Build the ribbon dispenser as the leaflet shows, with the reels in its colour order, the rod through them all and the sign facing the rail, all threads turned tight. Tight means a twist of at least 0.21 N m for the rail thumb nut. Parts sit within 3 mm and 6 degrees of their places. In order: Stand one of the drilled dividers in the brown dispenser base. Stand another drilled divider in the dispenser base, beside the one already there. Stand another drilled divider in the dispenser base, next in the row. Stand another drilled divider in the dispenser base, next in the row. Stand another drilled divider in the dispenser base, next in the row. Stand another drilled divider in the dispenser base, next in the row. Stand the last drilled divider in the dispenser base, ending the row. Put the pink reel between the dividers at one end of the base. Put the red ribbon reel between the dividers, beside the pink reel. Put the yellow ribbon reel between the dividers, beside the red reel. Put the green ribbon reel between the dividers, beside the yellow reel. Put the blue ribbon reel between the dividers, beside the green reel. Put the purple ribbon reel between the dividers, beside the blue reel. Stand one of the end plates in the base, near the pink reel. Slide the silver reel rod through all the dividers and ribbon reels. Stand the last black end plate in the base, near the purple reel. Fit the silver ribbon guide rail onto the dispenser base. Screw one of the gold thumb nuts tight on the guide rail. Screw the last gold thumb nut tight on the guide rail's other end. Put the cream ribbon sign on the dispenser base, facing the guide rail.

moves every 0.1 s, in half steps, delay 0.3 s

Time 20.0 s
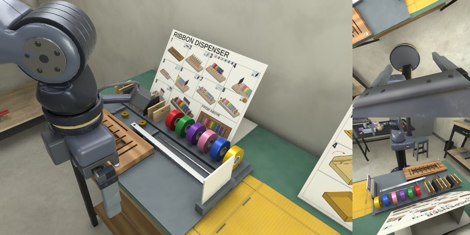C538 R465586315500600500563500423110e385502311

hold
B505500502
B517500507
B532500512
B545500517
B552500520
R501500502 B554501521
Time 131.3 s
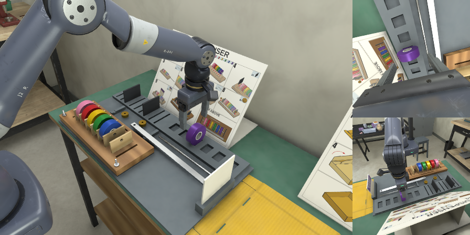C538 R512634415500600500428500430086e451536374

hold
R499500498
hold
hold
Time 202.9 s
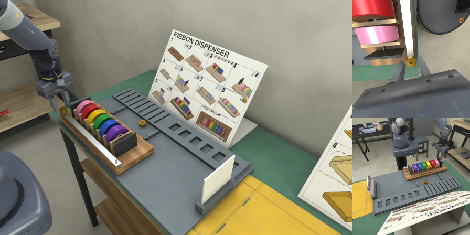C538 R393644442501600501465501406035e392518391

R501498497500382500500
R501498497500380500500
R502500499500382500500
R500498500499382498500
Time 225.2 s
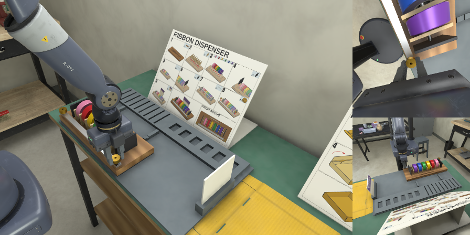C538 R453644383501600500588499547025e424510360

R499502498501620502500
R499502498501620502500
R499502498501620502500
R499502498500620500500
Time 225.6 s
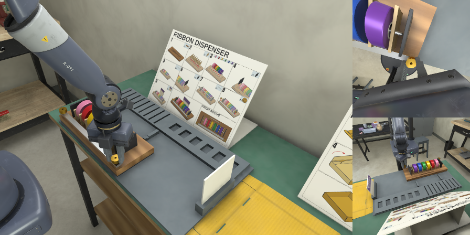C538 R453644383501600500592499460025e424510360

R499502498500620500500
R499502498503620501500
R499502498503622501500
R499502498501620502500
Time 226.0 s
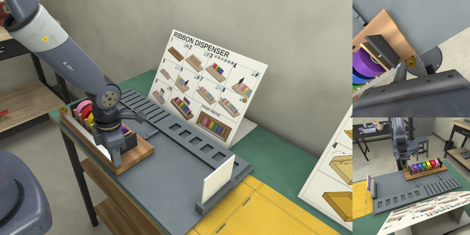C538 R453644383501600500537500407025e424510360

R499502498501620502500
R499502498500620500500
R499502498500618500500
R499502498501620502500
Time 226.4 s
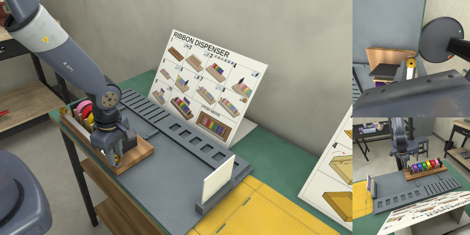C538 R453644383501600501440501420025e424510360

R499502498501622502500
R499502498500622500500
R499502498500622500500
R499502498501612502500
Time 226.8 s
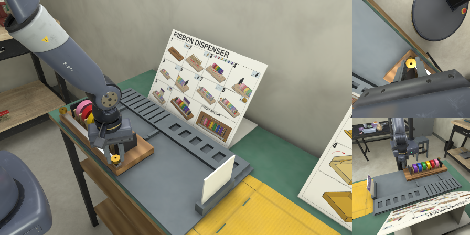C538 R453644383501600501400501496025e424510360

R499502498500570500500
R499500498500526500500
hold
hold
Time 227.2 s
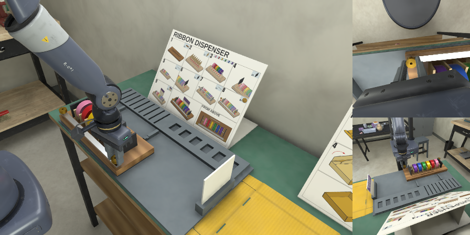C538 R453644383501600500424500565025e424510360

R499502498500500500510
hold
hold
hold
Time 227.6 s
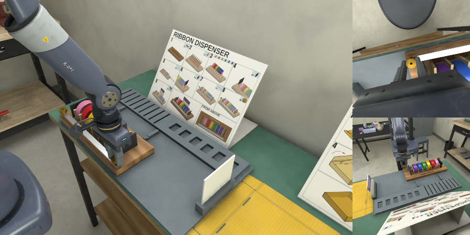C538 R453644383501600500425500566029e424510360

R500498500500496500500
R500496500500460500500
R499494498500412500500
R499494498500388500500
R499498498500384500500
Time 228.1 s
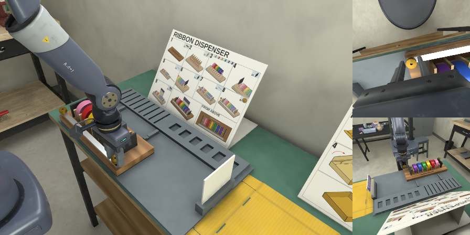C538 R453644383501600500422500562035e424510360

R500500500500382500500
R500500500500380500500
R500498500500380500500
R499498498500382500500
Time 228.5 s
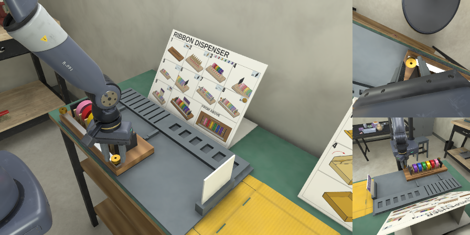C538 R453644383501600501401501485035e423510360

R499498498500382500500
R499500498500382500500
R502500499499380498500
R502500499499382498500
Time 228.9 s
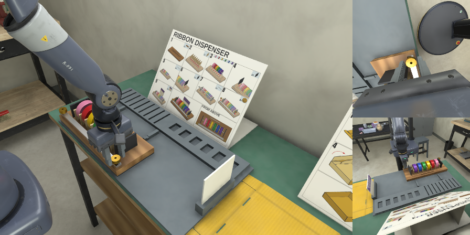C538 R453644383500600501450501413035e423509360

R499498498500382500500
R499498498500382500500
R499500498500382500500
R499500498500382500500
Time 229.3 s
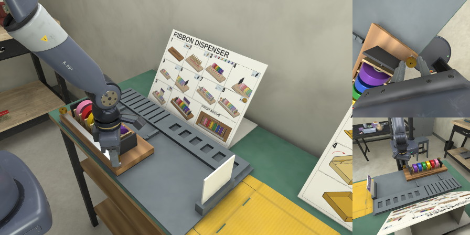C538 R453644383501600500537500407035e423509360

R500500500500382500500
R500498500499382498500
R499498498499380498500
R499498498500382500500
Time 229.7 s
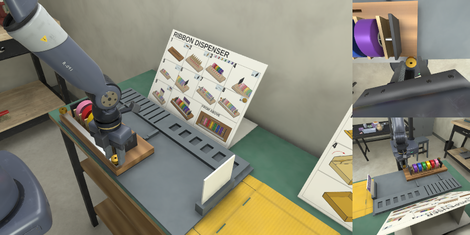C538 R453644383500600501595500470035e423509360

R499500498500382500500
R500500500499382498500
R500502500499382498500
R500504500500384500500
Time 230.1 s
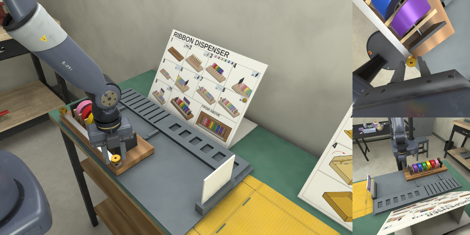C538 R453643383500600501583499556035e423509360

R499504498500422500500
R499500498500470500500
hold
hold
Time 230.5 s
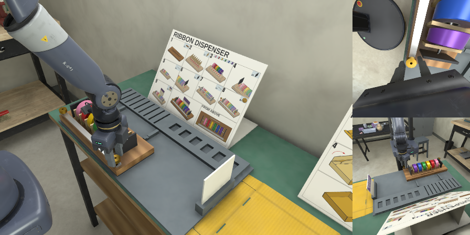C538 R453644383500600501512499599035e424510360

R500500500500500500478
hold
hold
hold
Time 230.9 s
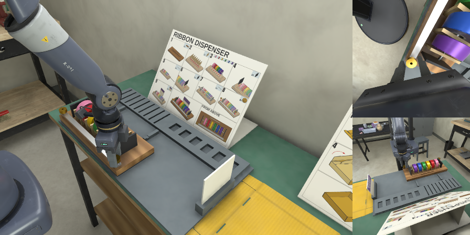C538 R453644383500600501506499600035e424510360

R499500498500504500500
R499500498500542500500
R499500498500588500500
R499500498500612500500
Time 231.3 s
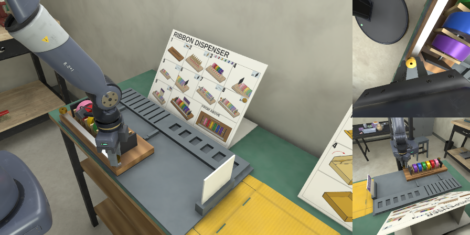C538 R453644383500600500506500600026e424510360

R499500498500618500500
R499500498500620500500
R499500498500620500500
R499500498501618502500
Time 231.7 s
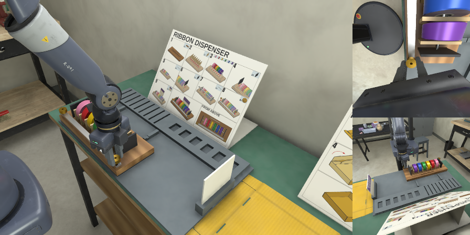C538 R453644383501600501565499576026e424510360

R499498498501618502500
R499498498500618500500
R499500498500618500500
R499498498500618500500
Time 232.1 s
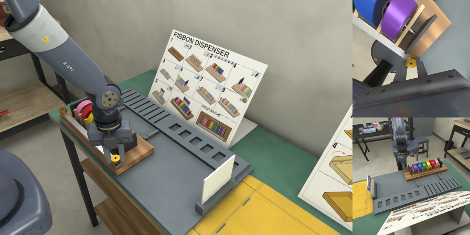C538 R453644383500600500600500496026e424510360

R499498498500618500500
R499498498502618499500
R499498498501620502500
R499498498501620502500
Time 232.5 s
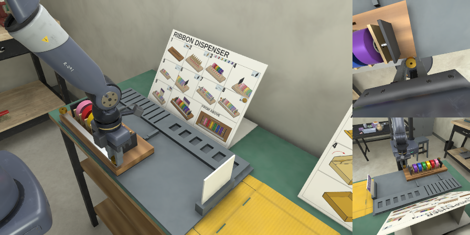C538 R453644383501600500559500420025e424510360

R499498498500618500500
R499498498500618500500
R499498498502618499500
R499498498500618500500
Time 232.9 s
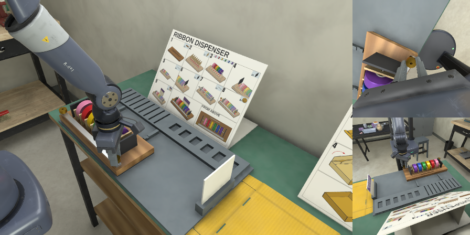C538 R453644383501600500474500403025e424510360

R499498498501620502500
R499498498502620499500
R499498498500620500500
R499498498501618502500
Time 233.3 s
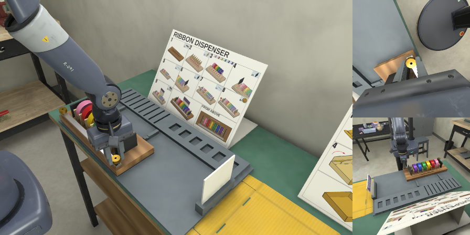C538 R453644383501600500409501459025e424510360

R499498498501614502500
R499498498500580500500
R499498498500532500500
hold
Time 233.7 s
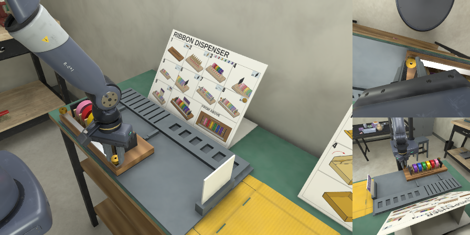C538 R453644383501600501411500546025e424510360

hold
R499498498500500500510
hold
hold
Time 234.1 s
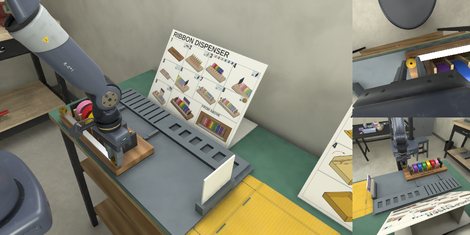C538 R453644383501600500425500566025e424510360

hold
R500498500500480500500
R500496500500436500500
R499494498500398500500
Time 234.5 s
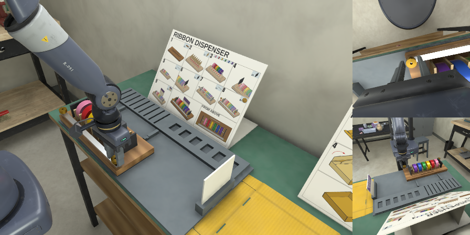C538 R453644383501600500425500566035e424510360

R499496498500382500500
R499498498500380500500
R500500500500382500500
R500500500500382500500
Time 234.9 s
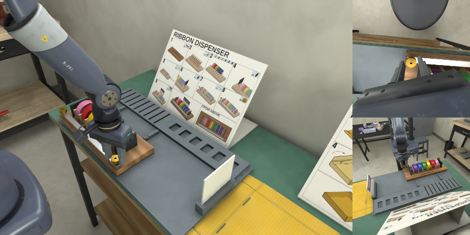C538 R453643383501600500402501518035e423509360

R500500500500382500500
R499500498500380500500
R499498498500382500500
R499498498500382500500
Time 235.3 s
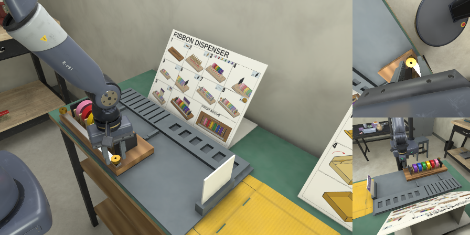C538 R453643383501600501425501434035e423509360

R502500499499382498500
R502500499499382498500
R499500498500382500500
R499498498500380500500
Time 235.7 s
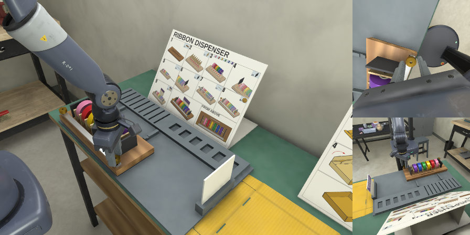C538 R453643383500600501493501400035e423509360

R499500498500382500500
R500500500500382500500
R500500500499382498500
R499498498499382498500
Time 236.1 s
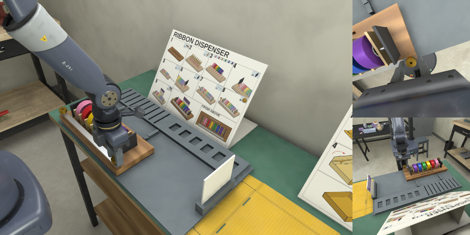C538 R453643383501600501581500441035e423509360

R499498498500382500500
R499500498500382500500
R500500500499382498500
R500500500499380498500
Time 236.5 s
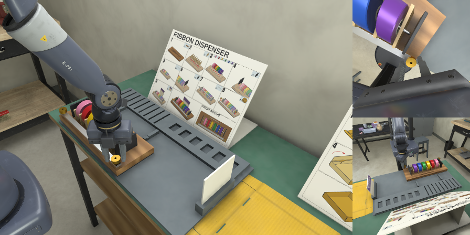C538 R453643383501600501597499526035e423509360

R499502498500380500500
R499504498500400500500
R500502500500448500500
hold
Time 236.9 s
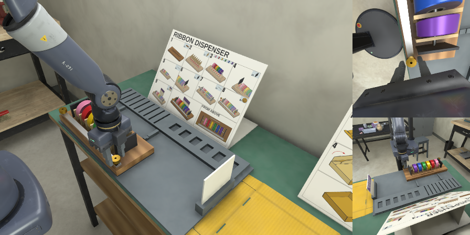C538 R453643383501600501550499587035e423509360

R499500498500498500500
hold
hold
R500500500500502500478
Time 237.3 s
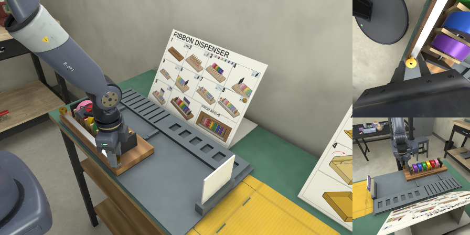C538 R453644383500600501506499600035e424510360

hold
hold
hold
R499498498500518500500
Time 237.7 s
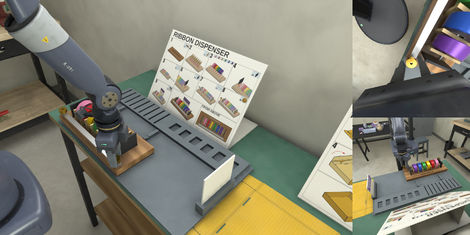C538 R453644383500600501506499600028e424510360

R499498498500564500500
R499498498500602500500
R499498498500616500500
R499498498500618500500
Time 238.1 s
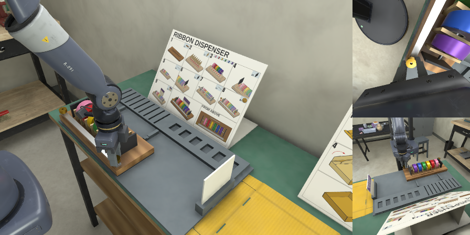C538 R453644383500600501518499598026e424510360

R499498498500618500500
R499498498501618502500
R499498498501620502500
R499498498500618500500
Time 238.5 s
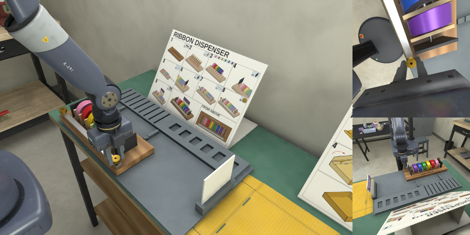C538 R453644383501600501586499550026e424510360

R499498498500618500500
R499498498500620500500
R499498498501620502500
R499498498501620502500
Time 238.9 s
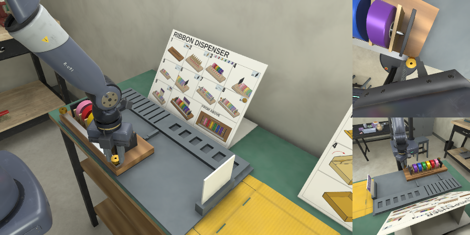C538 R453644383501600500593499464026e424510360

R499498498500620500500
R499498498500618500500
R499498498502618499500
R499498498500620500500
